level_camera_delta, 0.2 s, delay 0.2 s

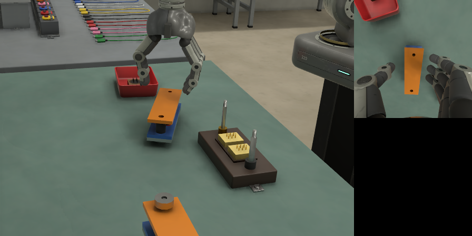R 1 438 1134, 0 100 0, 99 0 -12, 83, tips 0 -59 177, 30 49 178, 0 47 178, -30 47 178. Camera 552, 2 43 90, 100 -5 0

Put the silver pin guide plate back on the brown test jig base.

R500500499500500500487t500509499i500494500m500496500r500496500
